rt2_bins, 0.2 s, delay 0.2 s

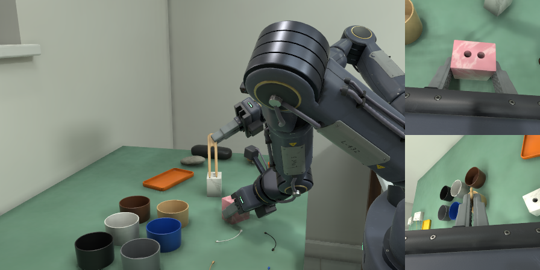R 542 8 181, 67 57 -48, 18 -75 -64, 3. L 458 75 28, 67 -38 -64, -49 -87 0, 56. Camera 147 872 430, 44 -87 -25, -89 -45 -2

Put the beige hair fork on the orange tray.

0 151 113 118 145 157 98 255 128 128 128 128 128 128 149
